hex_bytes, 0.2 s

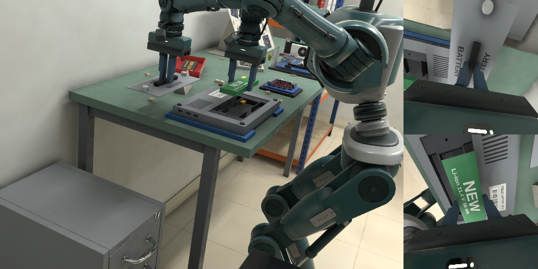R 161 366 1276, 0 100 0, -88 0 48, 52. L -55 355 1208, 1 100 0, -89 0 45, 13. Base. Camera 461, 5 39 92, 99 -12 0

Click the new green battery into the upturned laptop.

8AF76889A80F7F87E49EE800800800800800800FFC800800800
